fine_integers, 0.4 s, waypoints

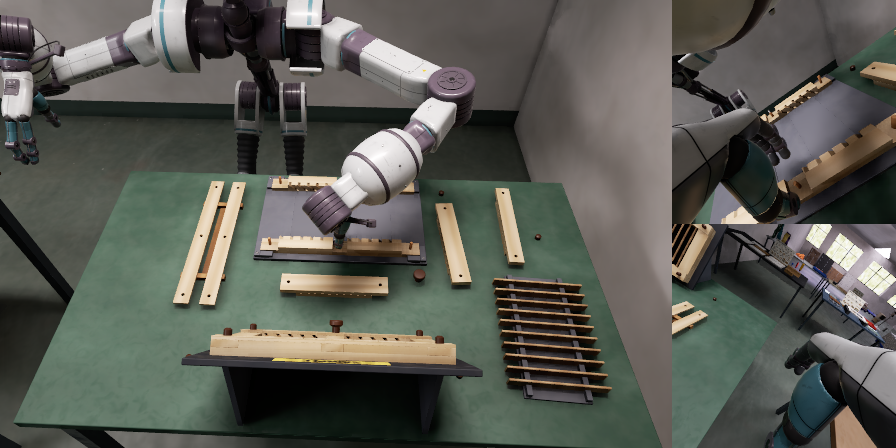R 501 -459 279, 0 0 -100, 100 0 0, 119, tips 21 -14 152, 30 130 154, 6 130 155. L 609 310 83, -2 0 -100, 100 -2 -2, 52, tips 21 -22 153, 33 -94 154, 9 -94 154. Base. Camera 1402 344 1055, -64 -4 -76, -5 100 0
50111,-45919,27883,22186,22175,-29,11900,2134,-1353,15193,2992,12961,15359,578,13027,15451,60929,31045,8256,-22323,-21917,211,5177,2141,-2177,15303,3344,-9376,15425,934,-9412,15431,0,0,0

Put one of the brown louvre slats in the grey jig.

50154,-45908,27933,22189,22176,-28,11900,2126,-1344,15195,2996,12954,15362,572,13021,15453,60940,31066,10275,-22266,-21899,219,5173,2170,-2162,15302,3398,-9378,15406,935,-9445,15436,2,-3,0
